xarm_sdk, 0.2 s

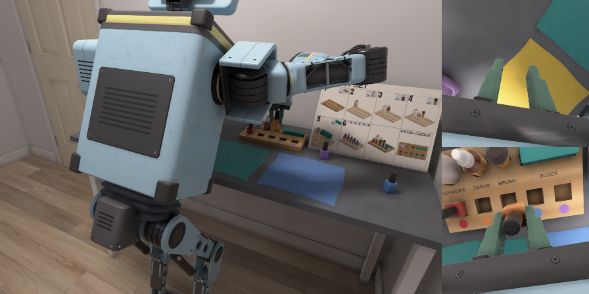R 435 -241 912, 29 1 -96, 5 -100 0, 26. L 367 124 995, 16 -36 -92, -91 -41 0, 31. Base. Camera -608 -497 1314, 80 39 -45, 44 -90 1
right.set_servo_cartesian([435.3, -241.0, 911.8, 179.8, -16.8, 2.8])
right.set_gripper_position(203)
left.set_servo_cartesian([366.6, 124.3, 995.0, 179.9, -23.3, -65.7])
left.set_gripper_position(239)
base.move(0.0, 0.0, 0.0)

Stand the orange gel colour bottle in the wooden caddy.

right.set_servo_cartesian([442.3, -202.3, 892.8, 179.8, -16.8, 0.3])
right.set_gripper_position(151)
left.set_servo_cartesian([366.3, 124.5, 995.1, 179.9, -23.3, -65.7])
